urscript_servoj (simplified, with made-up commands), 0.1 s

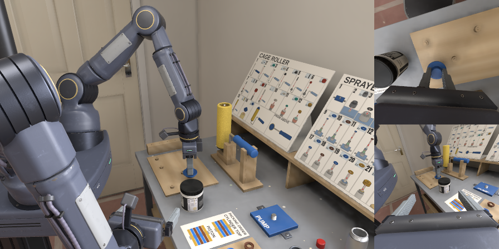R joints 44 43 -4 116 53 69 12, 349 -215 954, 25 93 -26, 97 -26 0, 110. L joints -10 53 -1 105 -39 31 45, 444 111 860, 0 0 -100, 0 100 0, 26. Torso joints 590. Base. Camera 441 -776 1424, 0 92 -40, 100 -1 -3
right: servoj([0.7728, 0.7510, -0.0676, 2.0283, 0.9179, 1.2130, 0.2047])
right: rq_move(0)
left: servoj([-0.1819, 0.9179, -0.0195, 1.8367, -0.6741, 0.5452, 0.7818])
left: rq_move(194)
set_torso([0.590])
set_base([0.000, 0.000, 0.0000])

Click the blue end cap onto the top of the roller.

left: servoj([-0.1261, 0.8188, 0.0418, 1.7856, -0.6165, 0.6891, 0.6705])
left: rq_move(212)
